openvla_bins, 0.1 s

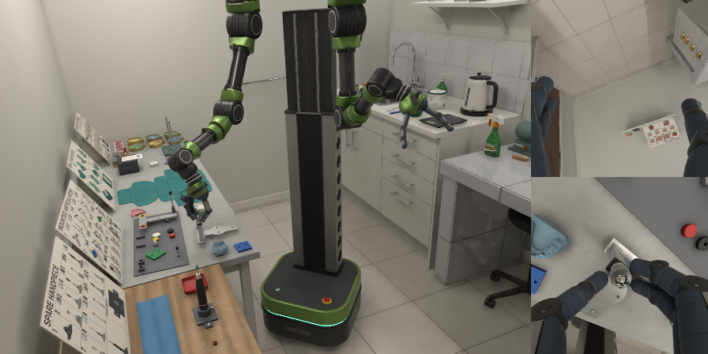R -258 154 1668, -2 90 44, -88 -23 42, 23, tips 0 -21 146, 12 19 146, -12 19 146. L 519 -134 1393, 31 93 -21, 93 -34 -16, 126, tips 0 75 145, 12 -74 147, -12 -74 147. Base. Camera 1705, -8 -91 -40

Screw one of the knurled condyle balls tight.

128 128 128 125 88 111 48 128 128 128 128 128 128 128 128 128 128 128 128 128 128 128 255 128 128 128 128 128 128 128 128 128 128 128 128
